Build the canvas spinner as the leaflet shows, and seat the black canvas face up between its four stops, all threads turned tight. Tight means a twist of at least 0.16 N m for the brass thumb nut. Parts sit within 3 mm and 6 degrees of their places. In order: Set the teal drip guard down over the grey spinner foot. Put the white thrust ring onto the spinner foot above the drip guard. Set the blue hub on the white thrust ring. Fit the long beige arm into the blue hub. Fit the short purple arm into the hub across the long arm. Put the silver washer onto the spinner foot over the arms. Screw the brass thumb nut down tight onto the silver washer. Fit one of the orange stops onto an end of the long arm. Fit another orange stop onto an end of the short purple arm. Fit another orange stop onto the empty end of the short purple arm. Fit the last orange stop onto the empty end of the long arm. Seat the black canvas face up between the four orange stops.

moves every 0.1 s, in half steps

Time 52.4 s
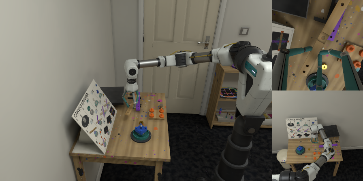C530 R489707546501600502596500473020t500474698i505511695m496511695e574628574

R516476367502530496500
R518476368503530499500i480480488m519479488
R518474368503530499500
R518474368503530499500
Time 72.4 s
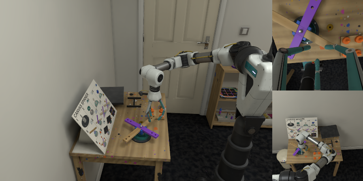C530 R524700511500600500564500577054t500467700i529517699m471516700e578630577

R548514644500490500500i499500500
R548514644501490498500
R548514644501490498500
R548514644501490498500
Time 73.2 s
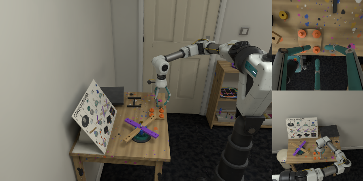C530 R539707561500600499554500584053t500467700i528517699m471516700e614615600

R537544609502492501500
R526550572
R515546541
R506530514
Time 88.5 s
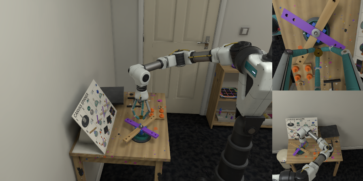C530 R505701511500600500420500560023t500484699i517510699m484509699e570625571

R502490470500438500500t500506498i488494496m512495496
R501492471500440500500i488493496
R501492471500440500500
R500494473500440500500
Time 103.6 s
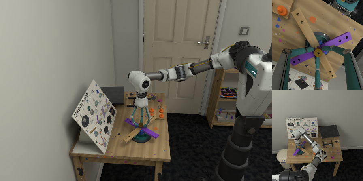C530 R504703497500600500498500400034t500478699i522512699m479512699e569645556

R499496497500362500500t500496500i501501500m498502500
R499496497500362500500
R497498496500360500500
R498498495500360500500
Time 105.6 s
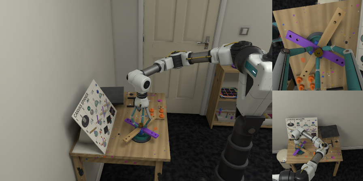C530 R504703495500600500419500558038t500475699i522513699m478513699e563625562

R504498502500362500500
R504498502500362500500
R502496501500372500500
R502496501500394500500
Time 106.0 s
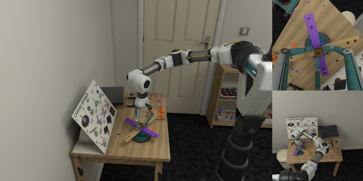C530 R504703496500600500401500483038t500475699i522513699m478513699e562622563

R503498499500426500500
hold
R501498498500484500500
hold
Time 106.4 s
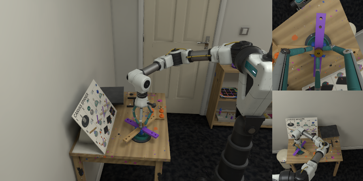C530 R504703496500600500408500460038t500475699i522513699m478513699e562621564

hold
hold
R501498498500502500500t500502500i498499500m502499500
Rt500504500i496498500m504498500
R502498496500504500500m504498500
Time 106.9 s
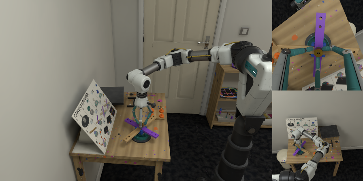C530 R504703496500600500408500460032t500478699i519511699m480512699e562621564

Rt500504500i496498500m504498500
R504496497502504501500t500504500i496498500m500499500
R503496499502506501500i496498500m499500500
R503498499500522500500t500504501i501500500
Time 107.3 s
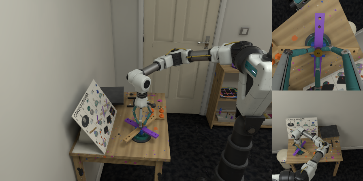C530 R504703496500600500407500463028t500482699i518510700m480512700e562621563

R501498498500544500500t500504501
R502498496500580500500t500504500m501500500
R501498494500610500500t500502499i495498499m504498499
R502498492500628500500t500507497i490495497m509495497
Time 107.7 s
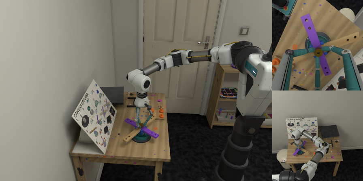C530 R504703496500600500401500511026t500484700i518510700m482511699e562622563

R501498494500636500500t500511495i485492495m513492495
R500498496500638500500t500509497i489495497m510493497
R499498497500640500500m509492497e506524496
R499498497500640500500i489497497
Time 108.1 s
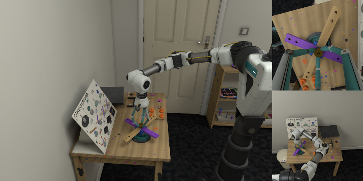C530 R504703495500600500439500580023t500485699i517508699m483512699e563625562

R499498497500640500500m508491497
R499498497500640500500i489498497
R499498497500640500500
R500498500501640498500i488497497m509490497
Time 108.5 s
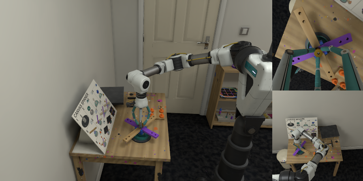C530 R503703495500600499517501598023t500485699i517508699m483511699e563628561

R500498500501640498500t500510497i487496496m511489496
R500498500500640500500t500511496i485495495m512489495
R503498499502638501500i484495495m513488495
R503498499502638501500
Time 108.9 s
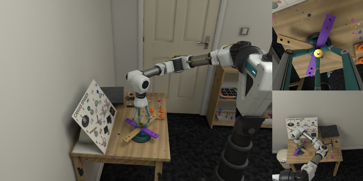C530 R503703496500600500584500554023t500485699i516508699m483510699e564632560

R503496499500638500500e509528491
R503498499500640500500
R503498499500640500500
R503498499500640500500
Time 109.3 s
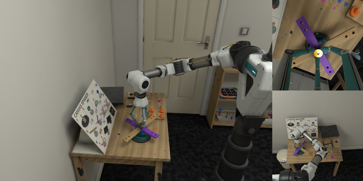C530 R503703496500600500597500475023t500485699i516508699m482510699e566636559

R504496497500640500500
R505496498500640500500
R504496497500640500500
R504498497500638500500
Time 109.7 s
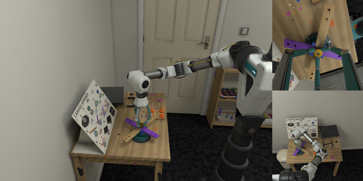C530 R503703497500600500547500412023t500485699i516508699m482510699e568640558

R504498497500638500500t500511497i485496495m513488494
R505498496500640500500
R505496496500636500500e513536480
R502496496500618500500
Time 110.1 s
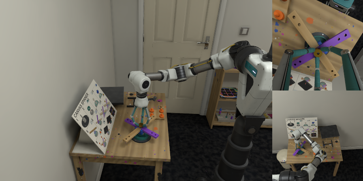C530 R504703497500600499469500405023t500485699i516508699m482509699e570646555

R502498496500592500500
R501496498502556501500
hold
hold
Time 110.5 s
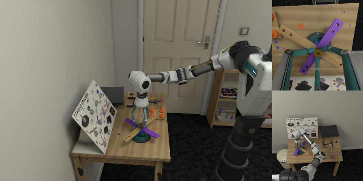C530 R504703496500600500440500420023t500485699i516508699m482509699e571649553

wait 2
R500498500500498500500t500506498i493498498m507494497
R500498500500494500500t500499500i500500501m500500501
R500498500500476500500i501501500m499500500
R498498499500452500500t500499500i501501500m499501500
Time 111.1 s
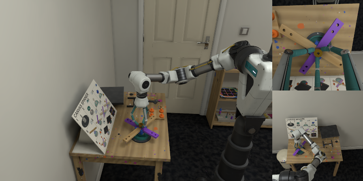C530 R504703496500600500443500418026t500483699i517509700m481510699e571649553

R497498501500416500500t500498500i501501499m498501499
R497498501500388500500t500498500i502501500m497502500
R498496499500370500500t500493500i504502500m496502500
R498498499500364500500i504502500m498502501
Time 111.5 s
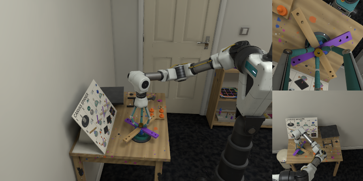C530 R503704497500600500498500400033t500479699i520511699m478511699e569644556

R496496498500362500500m500501500
R499498497500360500500i500501500
R500498496500360500500m501500500
R500498496499360502500
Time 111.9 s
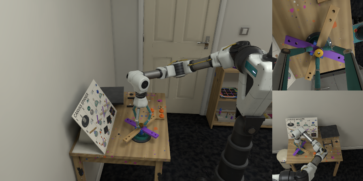C530 R503703497500600500572500430038t500475699i522513699m478512699e567639558

R500498496500360500500
R501496494500362500500
R501498494500362500500
R502496492500362500500e495484506
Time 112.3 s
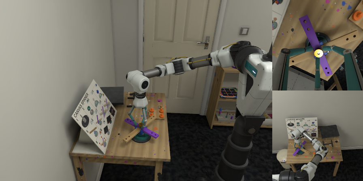C530 R503703496500600500600500505038t500475699i522513699m478513699e565634559

R503498495500360500500
R505498496500360500500
R505498496500360500500
R506496496500360500500
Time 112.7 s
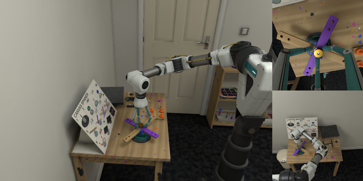C530 R503704496500600500564500577038t500475699i522513699m478513699e564631560

R506496496498360499500
R505496498498362499500
R505498498500362500500
R505498498500362500500
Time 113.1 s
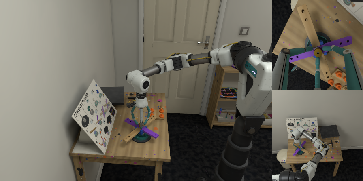C530 R504704496500600500488500599038t500475699i522513699m478513699e563627561

R503498499500360500500
R504498500500360500500
R504498502500360500500
R504496502500360500500
